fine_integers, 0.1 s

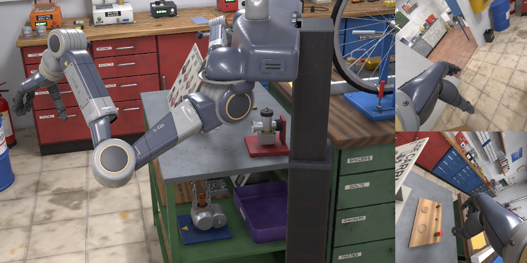R 218 -866 239, -21 -18 -96, -4 -98 20, 35, tips 15 13 124, 15 81 125, 6 44 74, -10 40 66, -21 39 60. L 555 199 410, 5 -8 -100, -98 19 -7, 96, tips 15 12 123, 21 -106 124, 4 -106 125, -13 -107 122, -28 -104 102. Base. Camera -88 1302 900, 20 -89 -42, -98 -20 -4
21771,-86589,23901,29306,-935,-3094,3461,1538,1257,12434,1497,8075,12535,625,4362,7420,-1005,3995,6623,-2123,3909,5972,55453,19900,41009,19839,-24154,1498,9600,1507,1200,12308,2108,-10565,12424,400,-10618,12530,-1251,-10691,12154,-2811,-10437,10222,0,0,0

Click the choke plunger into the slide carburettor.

21475,-86692,23167,29306,-676,-3089,3052,1538,1757,12434,1497,7575,12535,627,4362,7431,-1010,4010,6573,-2097,3899,5971,55595,19839,40949,19833,-24149,1465,9600,1507,1200,12308,2108,-10565,12424,400,-10618,12530,-1251,-10692,12153,-2811,-10437,10222,0,0,0
